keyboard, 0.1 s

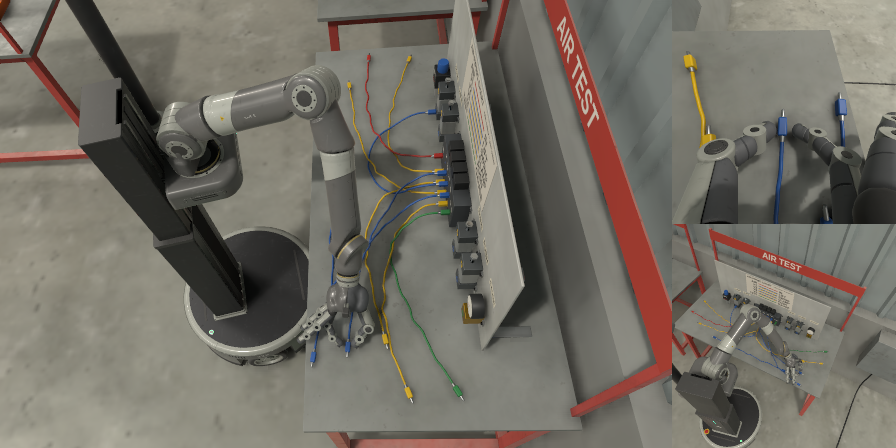R -81 1341 398, -7 76 -65, -99 0 10, 21, tips 0 -23 175, 30 124 158, 0 21 178, -30 125 157. Base. Camera 1368, -7 87 49, 100 8 0

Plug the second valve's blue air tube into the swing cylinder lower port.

> f3 x1
